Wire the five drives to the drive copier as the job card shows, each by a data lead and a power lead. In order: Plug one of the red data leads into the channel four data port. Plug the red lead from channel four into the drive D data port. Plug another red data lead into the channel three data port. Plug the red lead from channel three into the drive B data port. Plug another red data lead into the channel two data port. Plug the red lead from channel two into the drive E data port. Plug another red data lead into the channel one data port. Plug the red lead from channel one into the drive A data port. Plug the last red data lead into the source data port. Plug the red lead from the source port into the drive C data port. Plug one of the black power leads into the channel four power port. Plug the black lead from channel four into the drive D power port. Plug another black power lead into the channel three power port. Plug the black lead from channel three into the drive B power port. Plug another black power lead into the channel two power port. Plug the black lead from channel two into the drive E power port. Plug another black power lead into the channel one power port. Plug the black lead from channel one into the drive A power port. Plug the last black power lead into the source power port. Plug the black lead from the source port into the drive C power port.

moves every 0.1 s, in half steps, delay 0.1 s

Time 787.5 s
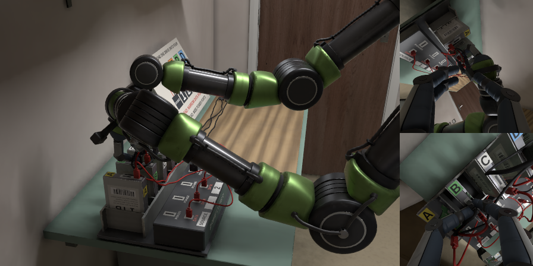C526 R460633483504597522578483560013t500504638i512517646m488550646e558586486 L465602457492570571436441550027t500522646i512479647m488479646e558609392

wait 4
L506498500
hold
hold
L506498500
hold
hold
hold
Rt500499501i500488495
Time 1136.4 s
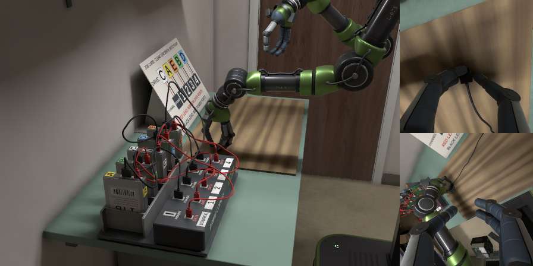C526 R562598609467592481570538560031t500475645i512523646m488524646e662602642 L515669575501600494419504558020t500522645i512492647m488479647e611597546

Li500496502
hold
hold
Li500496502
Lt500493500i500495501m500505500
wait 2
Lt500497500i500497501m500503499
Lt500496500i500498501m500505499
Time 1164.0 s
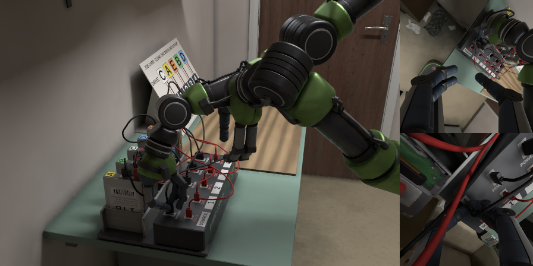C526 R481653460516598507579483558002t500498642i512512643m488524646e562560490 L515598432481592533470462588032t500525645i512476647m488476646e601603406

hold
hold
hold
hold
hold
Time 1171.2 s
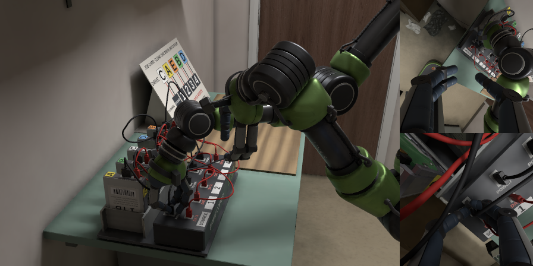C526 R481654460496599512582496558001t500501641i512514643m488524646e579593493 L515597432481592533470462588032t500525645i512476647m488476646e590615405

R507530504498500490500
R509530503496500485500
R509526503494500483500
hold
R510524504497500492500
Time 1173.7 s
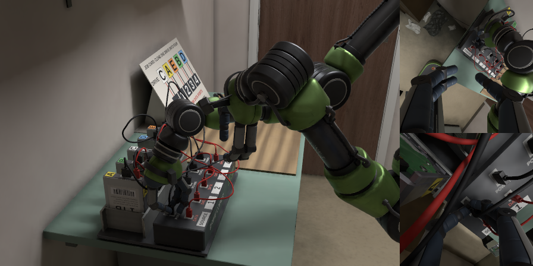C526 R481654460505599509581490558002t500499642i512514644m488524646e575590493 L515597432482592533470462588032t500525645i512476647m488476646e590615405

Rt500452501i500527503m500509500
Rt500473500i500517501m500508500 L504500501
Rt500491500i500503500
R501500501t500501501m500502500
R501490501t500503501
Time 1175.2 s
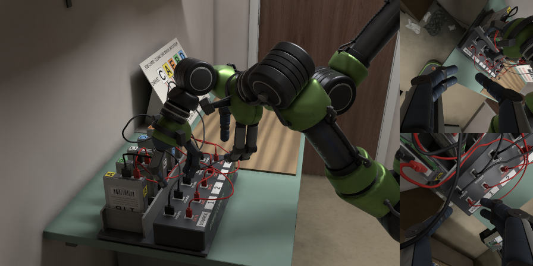C526 R488629461505599509581491558050t500465645i512533646m488533646e579593493 L515598432482592534470462588032t500525645i512476647m488476646e590615405

R586414575500502497500
R588436594500508497500
R586456606500512500500 L501498501
R584472615500514500500
R582482619500516500500
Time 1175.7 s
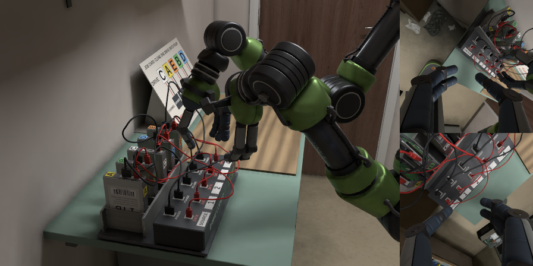C526 R505614478505600508583491555050t500465645i512533646m488533646e587601500 L515598432481592534470462588032t500525645i512476647m488476646e590615405

R580488625500516500500
R574490628500516500500
R568494631500516500500
R564496632499516501500
R560500634499516501500
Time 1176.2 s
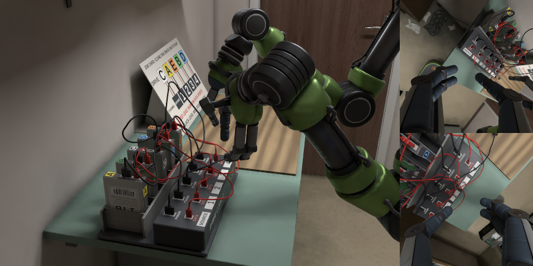C526 R519612502505600507589493545050t500465645i512533646m488533646e599608510 L515597432481592534470462588032t500525645i512476647m488476646e590615405

R553504635499516501500
R546510637500516500500
R539514638500516500500
R530522638501516501500
R525530638500516503500
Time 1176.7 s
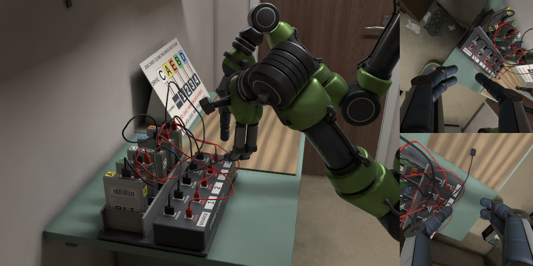C526 R529614530504600505593494535050t500465645i512533646m488533646e608612519 L515597432481592533470462588032t500525645i512476647m488476646e590615405

R517544634500516503500
R512556629500516503500
R503574615501514501500
R496590602501512501500
R488606581501508501500
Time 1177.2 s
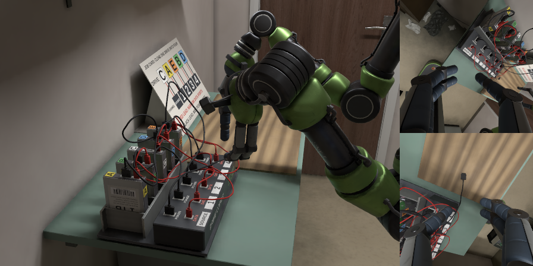C526 R531624556503600504597496525050t500465645i512533646m488533646e612613526 L515597433481592533470462588032t500525645i512476647m488476646e590615405

R484616562
R482612544
R485598530501502501500
R489566517
hold
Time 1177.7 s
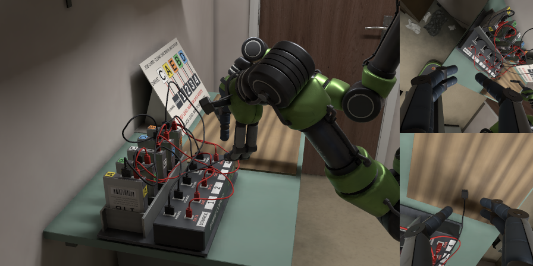C526 R528646567504600504597496522050t500465645i512533646m488533646e615613527 L515597433481592533470462588032t500525645i512476647m488476646e590615405

hold
hold
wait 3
R501500499
R500500497 L500500497
hold
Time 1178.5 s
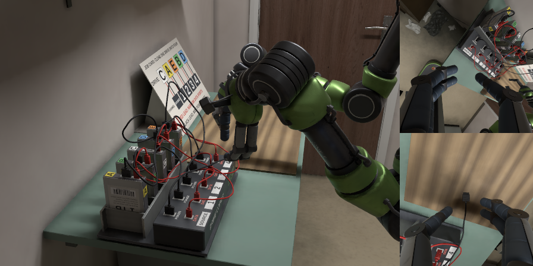C526 R527649568503600504598496522050t500465645i512533646m488533646e615613527 L515597433481592533470462588032t500525645i512476647m488476646e590615405

hold
hold
hold
R503518497500488500500t500501500m500499500
R501538496500478500500t500512498i500492499m500492499
R503554494500470500500t500503500i500497500m500497500
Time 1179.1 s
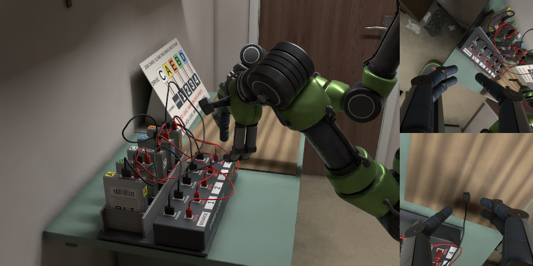C526 R527649568503600505597496523050t500466645i512533646m488533646e615613527 L515598432481592533470462588032t500525645i512476647m488476646e590615405

R503554494500468500500t500511498i500492499m500491499
R504538496501476501500t500498501i500500501m500500501
R503520497
hold
hold
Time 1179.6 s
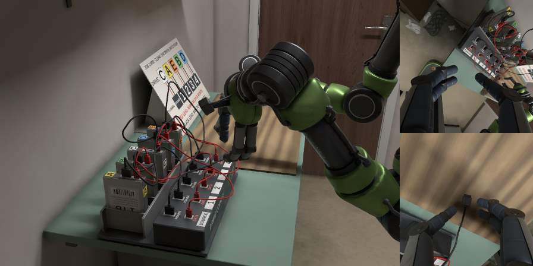C526 R527659567502600505591496540039t500471645i512528647m488527647e616613527 L515598432481592533470462588032t500525645i512476647m488476646e590615405

hold
Rt500507500i500491500m500493500
Ri500484501
Ri500484501
Ri500487500
Ri500492499
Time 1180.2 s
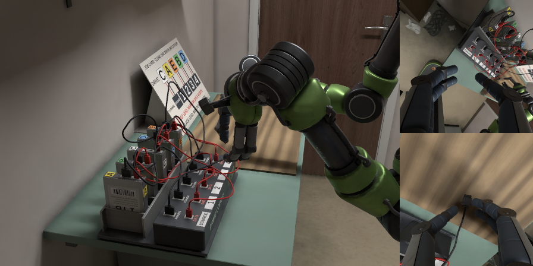C526 R527659567502600506591496541025t500477646i512516648m488522647e616613527 L515598432481592533470462588032t500525645i512476647m488476646e590615405

hold
hold
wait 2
R503524500
R503546500500502500500
R503556500
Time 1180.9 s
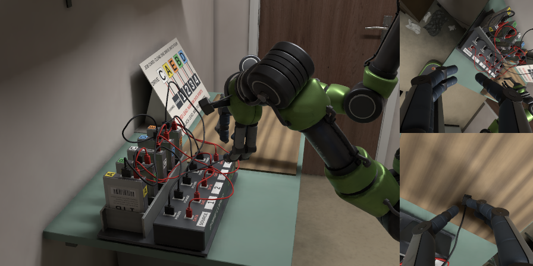C526 R527659567502600506591496540020t500477646i512508647m488521647e616613527 L515598432481592533470462588032t500525645i512476647m488476646e590615405

R501548499
R501532499
R501520499500500500500
R503514500
R503512500
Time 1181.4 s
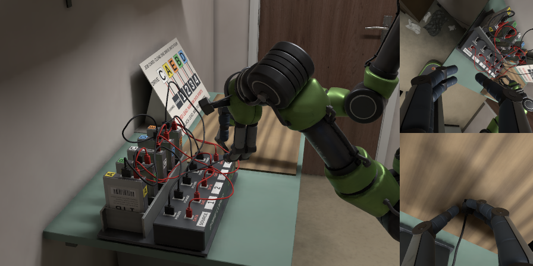C526 R527668567502600505592496540020t500477646i512508647m488521647e616613527 L515598432481592533470462588032t500525645i512476647m488476646e590615405

hold
R501506499
hold
hold
Rt500507500i500501501m500495500
hold
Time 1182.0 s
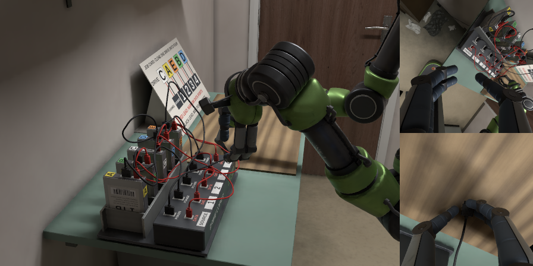C526 R527669567502600506592496540018t500479646i512508646m488520647e616613527 L515598432481592533470462588032t500525645i512476647m488476646e590615405

hold
Ri500502502m500495499
Rt500503499m500493498
Rt500504499m500491497
Rt500505499m500490496
Rt500506498i500503502m500489495
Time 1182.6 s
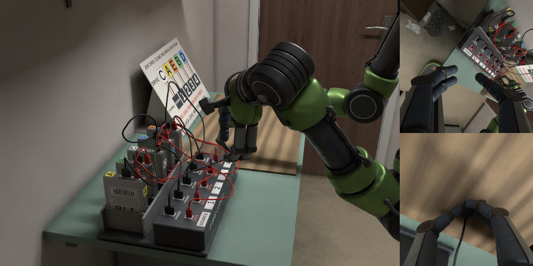C526 R527669567502600506592496540012t500483646i512508647m488518647e616613527 L515598432481592533470462588032t500525645i512476647m488476646e590615405

Rt500507498m500488495
hold
hold
R503500497
R503494497
R503488497
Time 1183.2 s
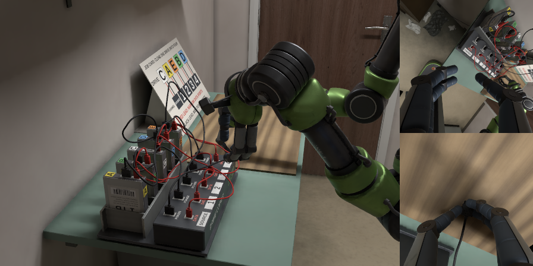C526 R527669567502600506592496540011t500484646i512508647m488517647e616613527 L515598432481592533470462588032t500525645i512476647m488476646e590615405

R503482497t500501499i500500499m500499500
R503474497i500498497m500498500
R503468497i500497496m500497500
R501466496t500503498i500499499m500494499
R501466496t500504498i500501501m500492498
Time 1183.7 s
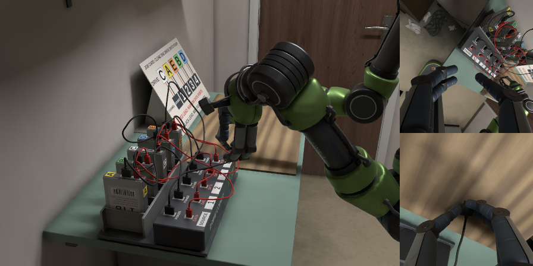C526 R527665566502600505592496540012t500483645i512507645m488518647e616614526 L515598432481592533470462588032t500525645i512476647m488476646e590615405

R500464497t500505499m500491498
R501466496
R500474497
hold
hold
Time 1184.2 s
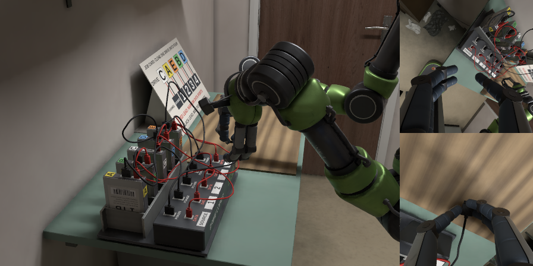C526 R527659566502600505592496540012t500483646i512508646m488517648e616613526 L515598432481592533470462588032t500525645i512476647m488476646e590615405

hold
hold
R503460497499500501500 L509502537500504494500
R503424494496502501500 L517504575501506490500
R504400482490504507500 L523506611500510486500
R505404466480508512500 L529506628501510484500
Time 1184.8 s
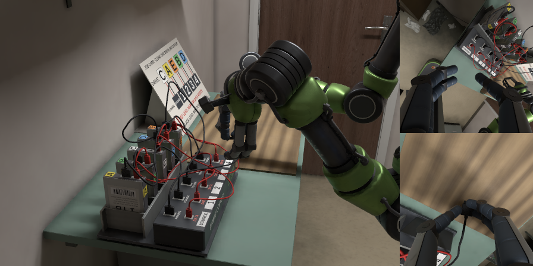C526 R527652565501600504592497539012t500483646i512508646m488517648e615613527 L516598439485593534470463588032t500525645i512476647m488476646e589615407

R509416448471510516500 L533506638500510486500
R510428435465512519500 L536506641500508489500
R513438426461512520500 L536506641501508493500
R513444421456512522500 L537506640501506496500
R514446419454512522500 L539508641501506499500
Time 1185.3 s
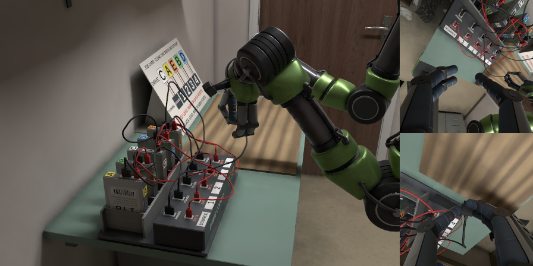C526 R528636553489598484594516531012t500483646i512508646m488517648e620615525 L523600467496594533473467590032t500525645i512476647m488476646e588614415

R516448418449512520500 L540506639501504501500
R516448418448510519500 L542506641500504506500
R516448418448510519500 L543504639502502510500
R519448418448508516500 L544504635503502514500
R519450421449508515500 L543502628504500515500
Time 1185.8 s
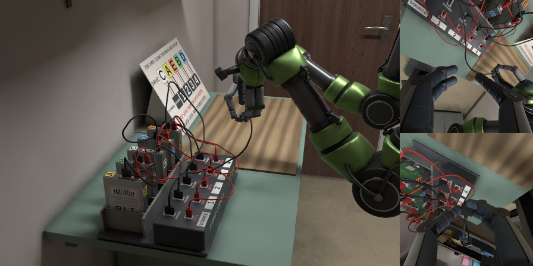C526 R530627538475586456592535516012t500483646i512508646m488517648e627616521 L530601493495594533476467591032t500525645i512476647m488476646e588613422

R517454430454506513500 L540502611504500515500
R516464443461506509500 L534502591504500515500
R511476463475504506500 L522500558
R505486480486502503500
hold
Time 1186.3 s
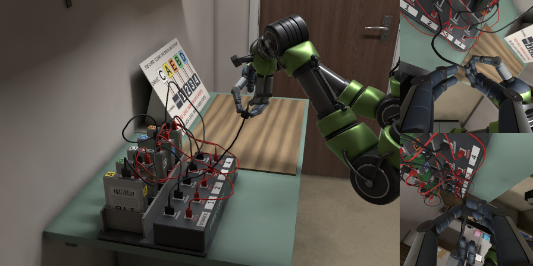C526 R533618524465567434589545499012t500483646i512508646m488517648e636617515 L537602515486593535480463591032t500525645i512476647m488476646e591612429

hold
L501500499
hold
hold
L499520504500500503500
L494542511
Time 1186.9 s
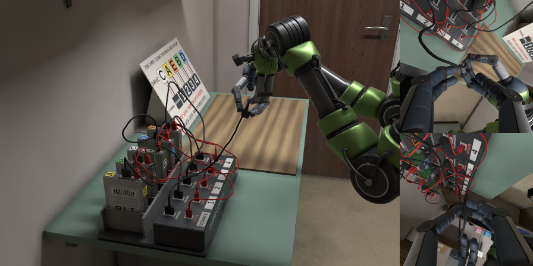C526 R533617524465566433589546498012t500483646i512508646m488517648e636617515 L537602516485592535480462590032t500525645i512476647m488476646e591612429

L490562516500500503500
L490566516
L492558514501500501500
L493544510
L497528506501500501500
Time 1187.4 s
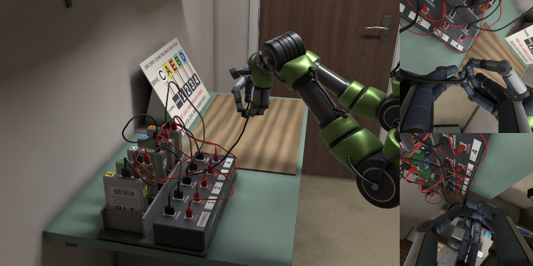C526 R533617524465566433589546498012t500483646i512508646m488517648e636617515 L535613519484592535481462590032t500525645i512476647m488476646e594614426

L499516501
L500508500
hold
L501500499
hold
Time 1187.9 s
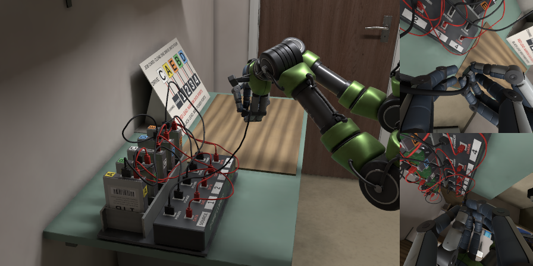C526 R533617524465566433589546498012t500483646i512508646m488517648e636617515 L534617520484592536481462590032t500525645i512476647m488476646e594614425

hold
hold
hold
R503500497
hold
hold
R501498496
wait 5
L501500499
hold
hold
hold
Lt500491500i500509500m500490500
Lt500473494i500526491m500482500
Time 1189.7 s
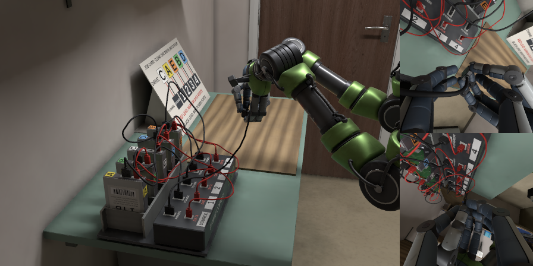C526 R533617523465566433589546498012t500483646i512508646m488517648e636617515 L534617520484592536481462590032t500525645i512476647m488476646e594614425

Lt500472492i500527488
Lt500480493i500522488m500490500
Lt500479490i500524485
Lt500472485
hold
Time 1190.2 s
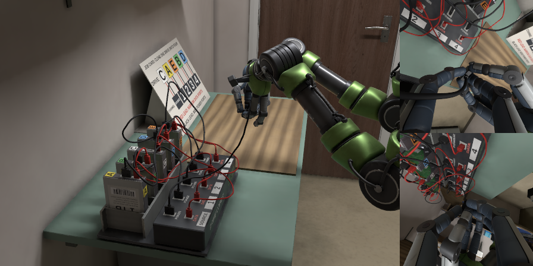C526 R533617523465566433589546498012t500484646i512508646m488518648e636617515 L534617520484592536481461590015t500507643i512491643m488458647e594614426

Lt500475486i500525484
Rt500501500m500497497 Li500527483
Rm500495495
Rm500494495
Rm500492495
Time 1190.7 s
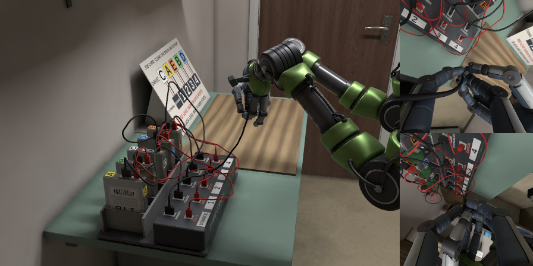C526 R533617523465566433589546498011t500484646i512508646m488518647e636617515 L534617520483592536481462590012t500502643i512488643m488458647e594614426

Rm500497499
Rt500499500m500499501
R503498500t500490499i500514500m500507502
R503498503t500483500i500523501m500516502
R504498510t500477500i500529500m500527500
R507500518t500480500i500523500m500521500
R509502525m500511500
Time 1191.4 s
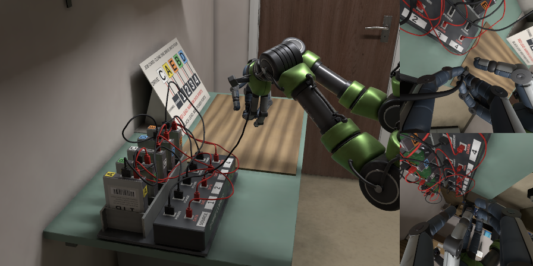C526 R533617524465566433589546498044t500469646i512528647m488532647e636617515 L534617520484592536481462590012t500502643i512487643m488458647e594614425

R509502528i500507500m500503500
R509502531
R509502531
R509502531
R509502531
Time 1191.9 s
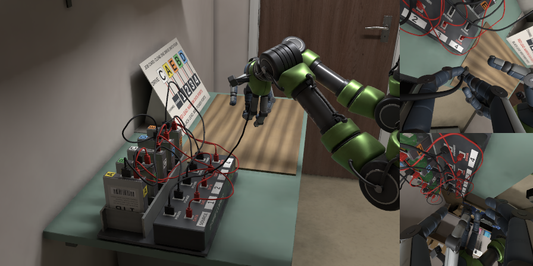C526 R534618530465565433589546498069t500456645i512542647m488543647e634617516 L534617520484592536481462590012t500502643i512487643m488458647e594614425

R509502525
hold
hold
hold
hold
